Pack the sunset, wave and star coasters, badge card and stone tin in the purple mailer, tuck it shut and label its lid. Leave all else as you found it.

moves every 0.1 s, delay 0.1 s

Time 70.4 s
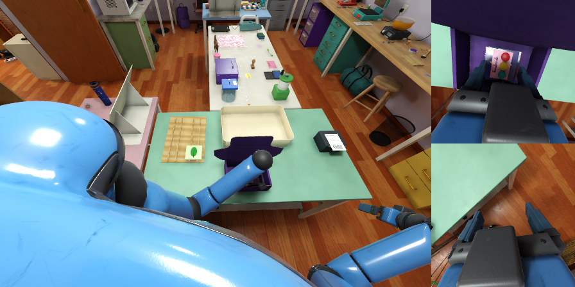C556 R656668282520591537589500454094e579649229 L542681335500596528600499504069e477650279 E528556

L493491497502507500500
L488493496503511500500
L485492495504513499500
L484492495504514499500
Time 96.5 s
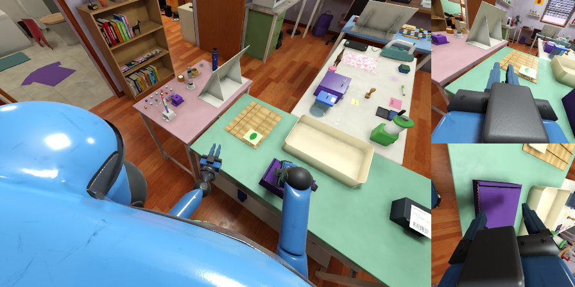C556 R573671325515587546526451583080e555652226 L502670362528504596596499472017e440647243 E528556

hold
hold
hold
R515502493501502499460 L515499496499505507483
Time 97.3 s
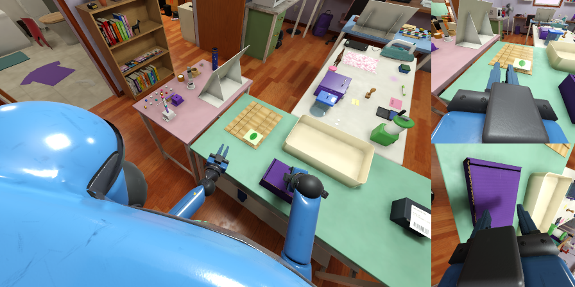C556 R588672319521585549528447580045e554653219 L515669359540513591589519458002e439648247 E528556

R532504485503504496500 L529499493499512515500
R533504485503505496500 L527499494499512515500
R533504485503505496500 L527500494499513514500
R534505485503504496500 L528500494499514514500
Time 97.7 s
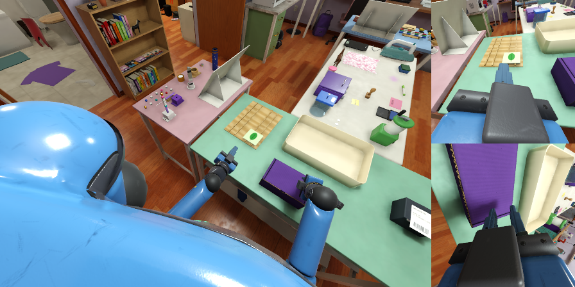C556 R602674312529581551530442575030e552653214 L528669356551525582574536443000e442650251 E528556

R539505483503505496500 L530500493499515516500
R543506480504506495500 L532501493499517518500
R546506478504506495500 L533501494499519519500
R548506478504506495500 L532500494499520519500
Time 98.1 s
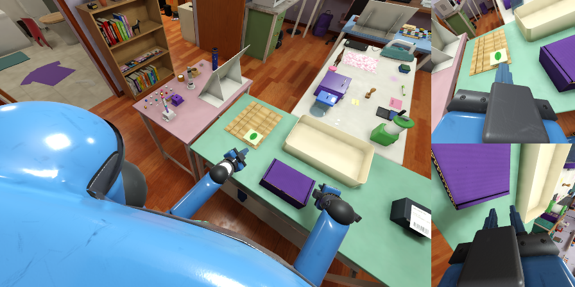C556 R621677304538576553532435569030e550652213 L541669354561541567546551427000e449652258 E528556

R549506478505507494500 L531500494498521518500
R549506477505507494500 L529500495498521518500
R549506477504507494500 L527500496498520518500
R549506477504506494500 L526500496498520518500
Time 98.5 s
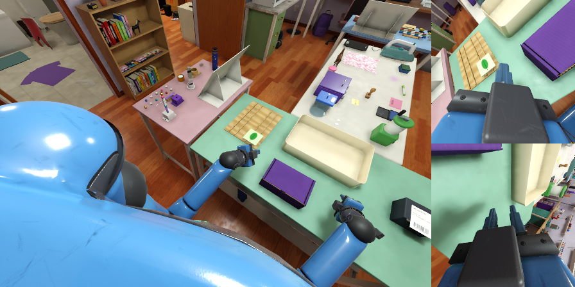C556 R643680294549568554533428561030e550653216 L554669352565560546507556417000e461653270 E528556

R549507476505506494500 L525500497498521518500
R549506476505507494500 L524500498498520518500
R548506476504507494500 L522500498498520517500
R548506476504507494500 L520499498497519516500
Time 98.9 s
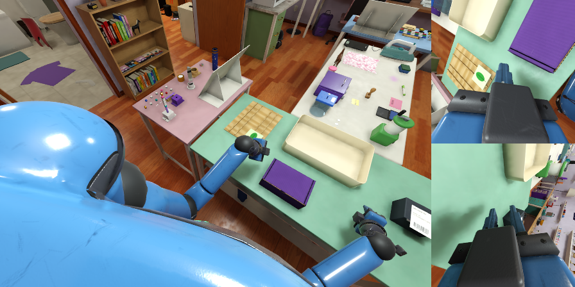C556 R664683284560560553532421553030e556653219 L565669351558578525467550420000e476649284 E528556

R548506476505507494500 L516498498497515514500
R548506476505506494500 L511498499498511510500
R548506476505506495500 L505499499499506505500
R548505476505507495500
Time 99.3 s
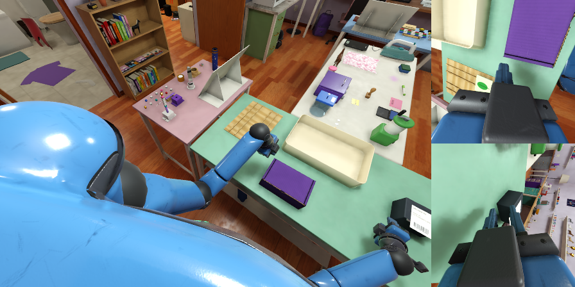C556 R685686273569551551530415543030e567652222 L570669350548587513446541426000e485645292 E528556

R548505476504507494500
R546505476504506494500
R537504480504505495500
R527504486503504497500
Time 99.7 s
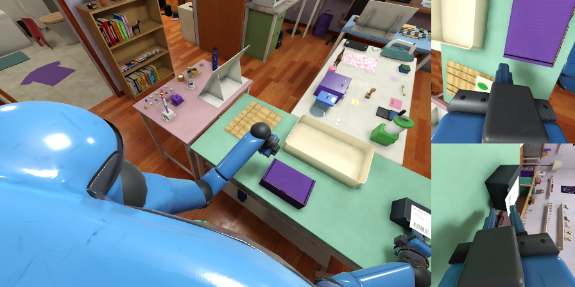C556 R705688263578541548526410535030e582648223 L570669350548587513446541426000e486645292 E528556

R514502494 L500500500
hold
hold
hold
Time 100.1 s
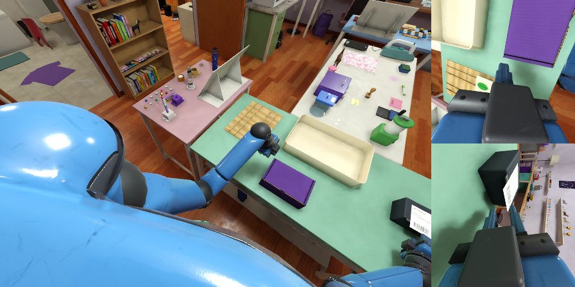C556 R708689261579540547526409533030e585647223 L570669350548587513446541426000e486645292 E528556

R500500500
R503501504
R508501510
R512502514
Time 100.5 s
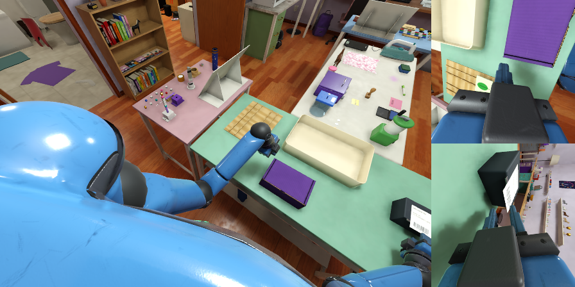C556 R710689264579540547526409534030e587646224 L570669350548587513446541426000e486645293 E528556

R513502515
R511502513
R508501509
R505500505
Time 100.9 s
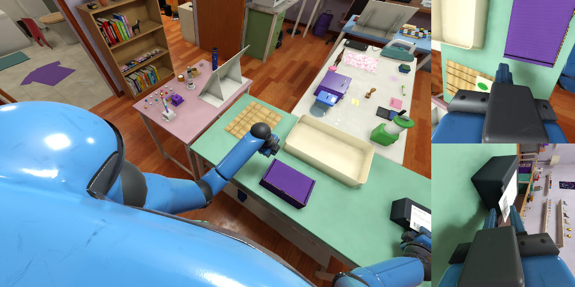C556 R715690269579540547526409534030e593643226 L570669350548587513446541426000e486645292 E528556

hold
hold
R500500500500501500470
hold
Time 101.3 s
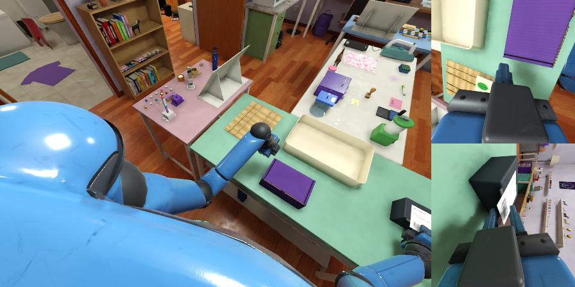C556 R715690270579540547526409533030e594643227 L570669350548587513446541426000e486645292 E528556

hold
hold
hold
hold
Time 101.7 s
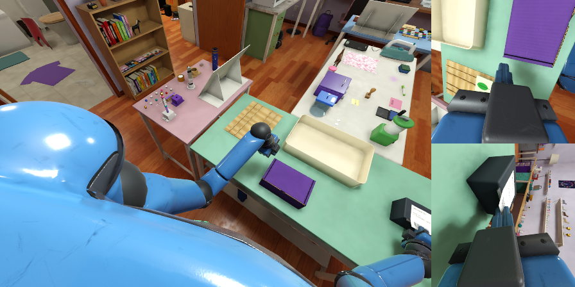C556 R716688270580538547525409532001e595643227 L571669350549586513446541426000e487645293 E528556

R499509499
R499506499
R499502499498499502500
R499494499
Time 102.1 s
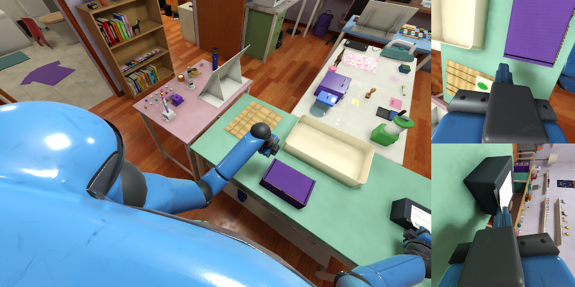C556 R715687270580538547525409532000e593643226 L570669350548587513446541426000e486645292 E528556

R499486499 L500499500
R498476498
R498472498
R498471497
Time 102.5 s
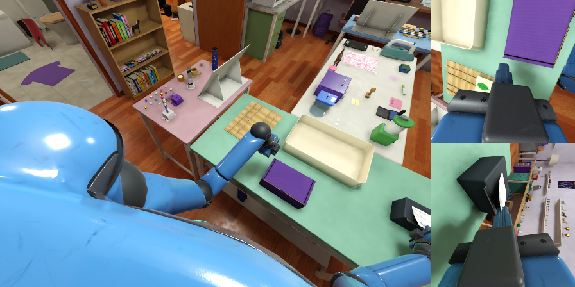C556 R715679269579540547526409533000e591645226 L570669350548587513446541426000e486645293 E528556

R498474497
R498484498
hold
hold
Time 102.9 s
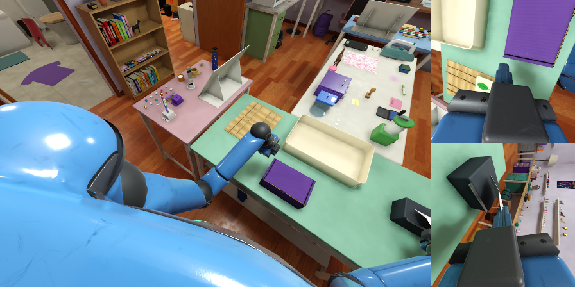C556 R714672268579540547526409534000e589645225 L570669350548587513446541426000e486645292 E528556

hold
R482499512
R464499523500501500500
R456500526
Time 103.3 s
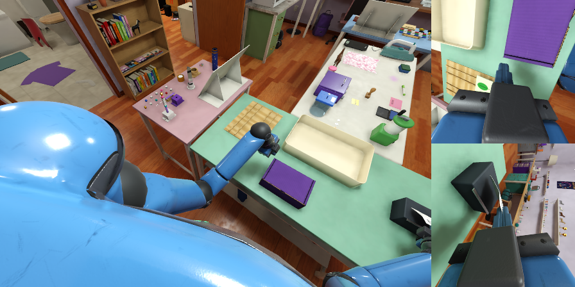C556 R706672273579540546526410533000e582648226 L570669350548587513446541426000e485645293 E528556

R456499526
R456499525500500500500
R457500524
R457501523500500500500
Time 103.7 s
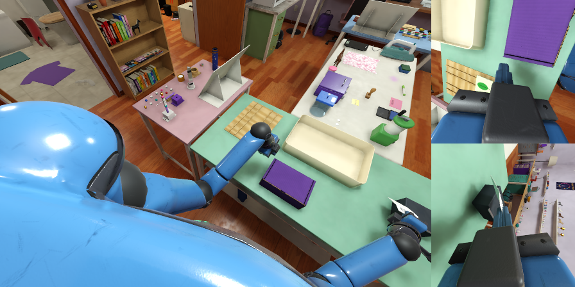C556 R687671284579540545527410534000e568651224 L570669350548587513446541426000e486645292 E528556

R456500523
R455499523500500500500
R455500522
R455500520
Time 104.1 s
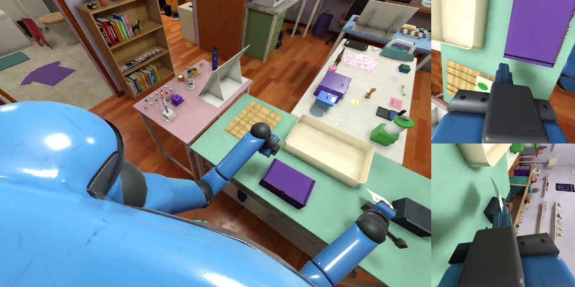C556 R667671294580540545527410534000e556653220 L570669350548587513446541426000e486645292 E528556

R454500520
R454501519
R454501518501499500500
R454500518
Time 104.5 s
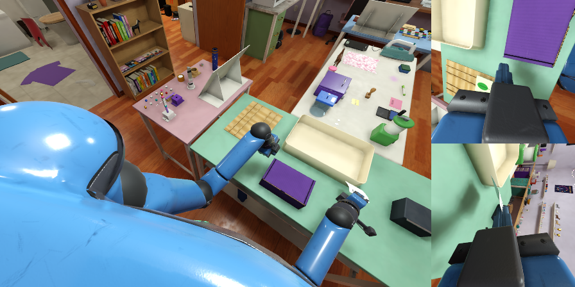C556 R647671302580540545526410534000e550652213 L570669350548587513446541426000e486645292 E528556

R453500517501499500500
R452501516
R453500516501499499500
R453501515501499499500
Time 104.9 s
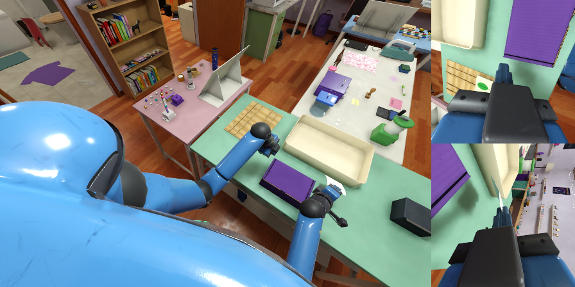C556 R625671309580539546525409533000e550652207 L570669350548587513446541426000e486645292 E528556

R452501514501499500500
R451501513501499500500
R452501512501499499500
R452501512501498499500
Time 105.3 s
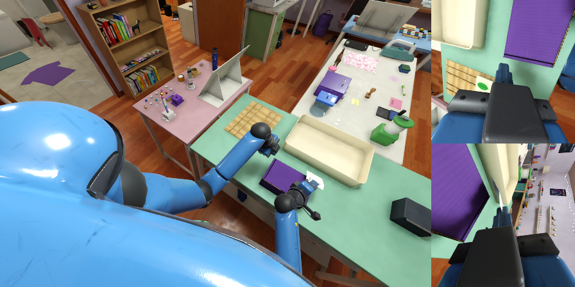C556 R604671314580536548523408531000e554652206 L570669350548587513446541426000e486645292 E528556

R453501511
R461502509501499500500
R472503506
R485509502
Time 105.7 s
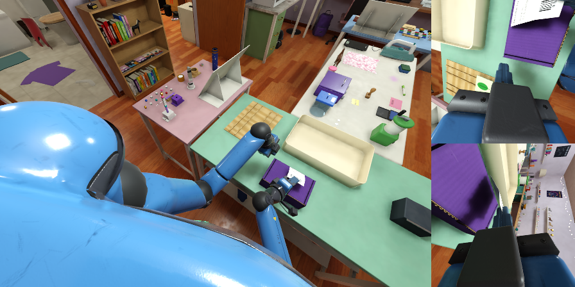C556 R587672317579535550522407530000e556652210 L570669350548587513446541426000e486645292 E528556

R494515499
R498518497
R498519497
R498518497
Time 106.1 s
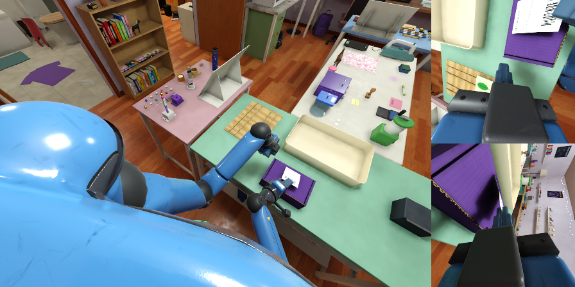C556 R585679317579535550522407530000e556652210 L570669350548587513446541426000e486645292 E528556

R497517497
R498514498
R499510499500500500512
R499502499
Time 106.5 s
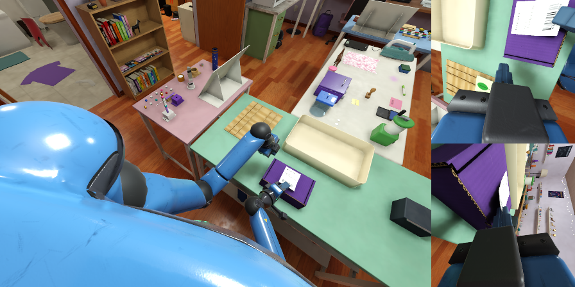C556 R584685316579535550522407530000e556652210 L570669350548587513446541426000e486645292 E528556

R499496499
R500496500
R499499499
R496499495
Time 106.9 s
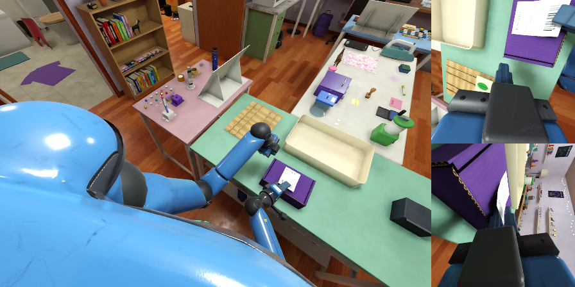C556 R584684315579535550522407530012e556652209 L570669350548587513446541426000e486645292 E528556

R491500489
R486500481
R484500477
R489500484
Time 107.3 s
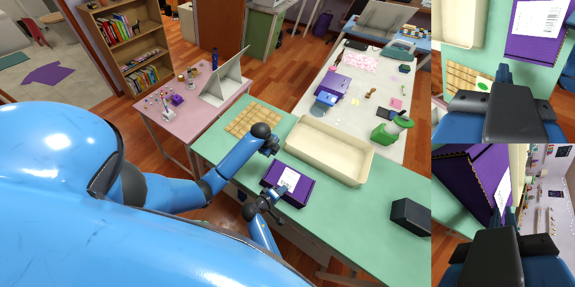C556 R579684308579535550522407530012e559651204 L570669350548587513446541426000e486645292 E528556

hold
hold
hold
hold
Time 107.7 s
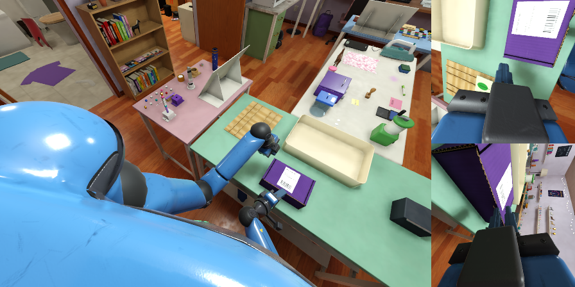C556 R578684307579535550522407530012e560651204 L570669350548587513446541426000e486645292 E528556

R497509496498500502500 L508501495
R494517492496500503500 L517502489
R497520495495500503500 L527504483501500500500
R501520501495500504500 L533507479
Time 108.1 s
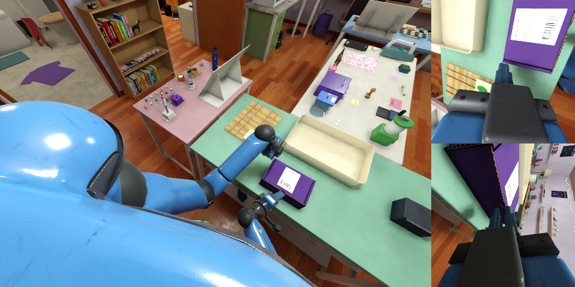C556 R576689305578539548525409533012e560651204 L575670347548587513446541426000e487645292 E528556

R504515505495499504500 L536510478
R505507506495499504500 L535513479
R503502504 L532518480
L527524482
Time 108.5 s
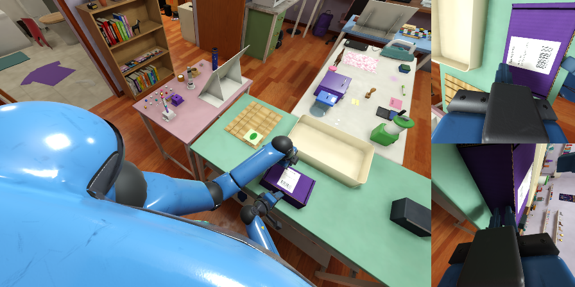C556 R578694307575547546529413540013e558652205 L592677337548587513446541427000e496641290 E528556

R500500500 L517524488
L508521495
L502515499
L499510499
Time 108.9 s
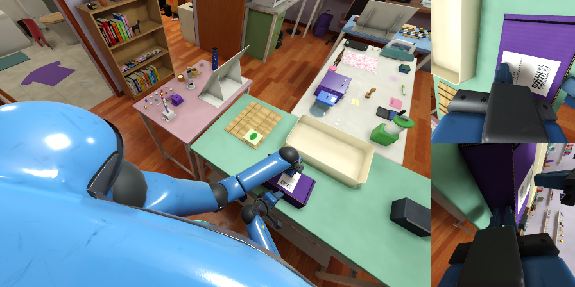C556 R578695307575547546529413540012e558652206 L597686334548587513446541427000e498641289 E528556

L496506496
L492502491
L487503484
L484503479
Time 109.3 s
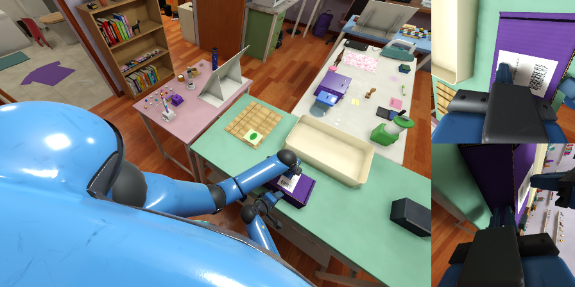C556 R578695307576547546529413540012e558652205 L595686330549586514446542427000e495643286 E528556

L483504477
L483503477
L483503477
L484502478
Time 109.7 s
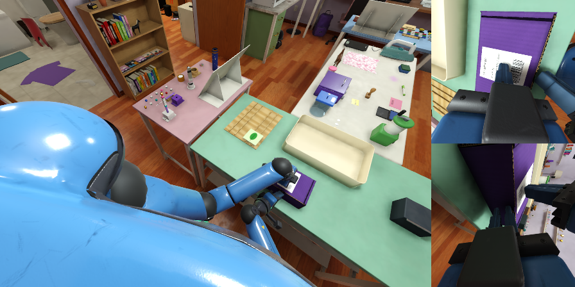C556 R578695307576547546529413540012e558652206 L588687321549586514446542427000e487647281 E528556

L484502479
R499500499 L485501480
R496499495 L490495487
R493498491 L496489495
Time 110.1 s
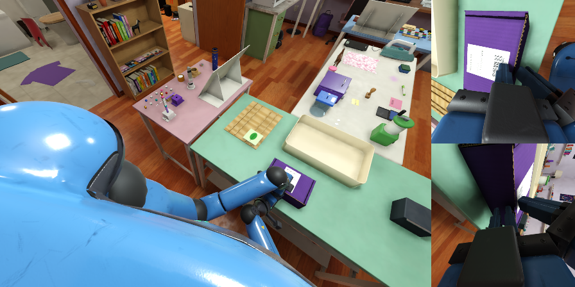C556 R577694306576547546529413540012e559652205 L583686313549586513446542427000e481650277 E528556

R495498493 L499491499
L501496500
hold
hold
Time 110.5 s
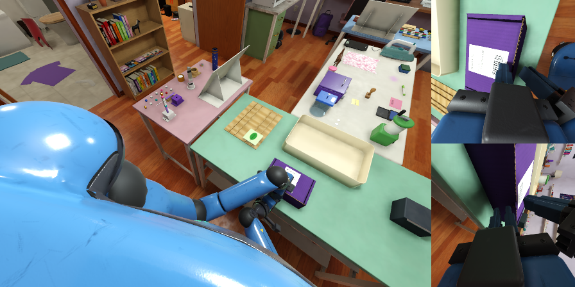C556 R576694304575547546529413540012e560651204 L582684313548586513446541427000e481649277 E528556

R508481497497500505540 L490481504502499502540
R518462494495499510540 L480462509504498504540
R528460492495498511540 L470462515504497505540
R536466491495498511540 L462471520504497506540
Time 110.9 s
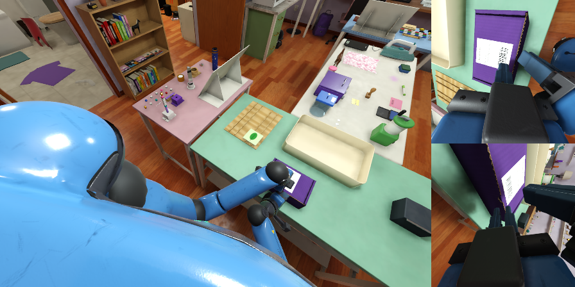C556 R583682302569558544538420546022e558650198 L575672317544588518447542427013e480650277 E528556

R542471491495498512540 L455482523504497506540
R544476491494498512540 L454485526504497505540
R545479491494498511540 L453489527504497505540
R546481491494498511540 L455492526504497505538
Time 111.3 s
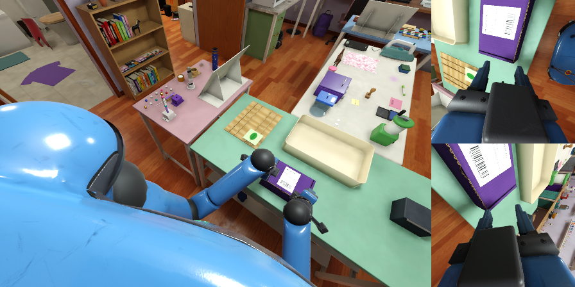C556 R602671298555573540550432554059e549651201 L555665327536590525446542427071e474651277 E528556

R547482490495498511535 L463494522504497506500
R546484490495498511500 L473496516504497505500
R538489492494498511500 L486499508503498503500
R527493494494499510500 L495500503
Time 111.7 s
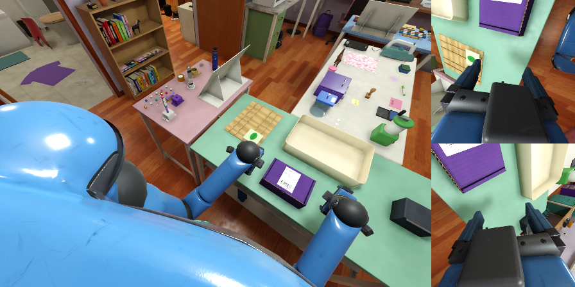C556 R621664294540584536559446561094e554653218 L543663334530590531446542427094e470652276 E528556

R513496497496499506500
R503498499498500502500
hold
hold
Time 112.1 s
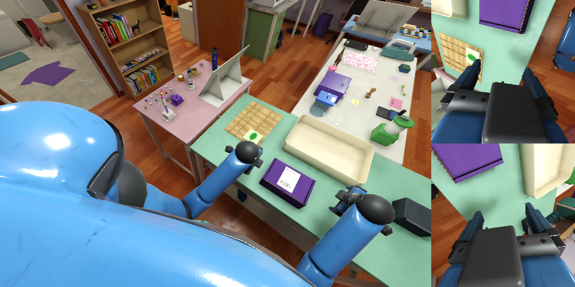C556 R625663293535588533561452563094e558652223 L542663334529590531446543427094e470652276 E528556

R500500500
hold
hold
hold
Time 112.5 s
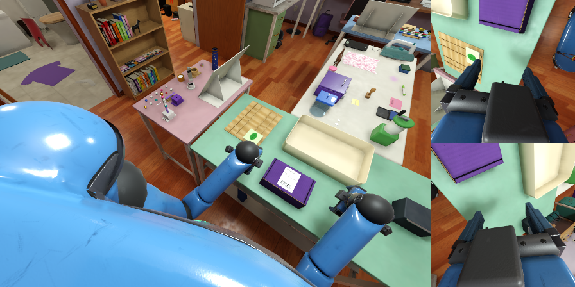C556 R625663293535588533561452563094e558652223 L542663334529590531446543427094e470652276 E528556

hold
hold
hold
hold
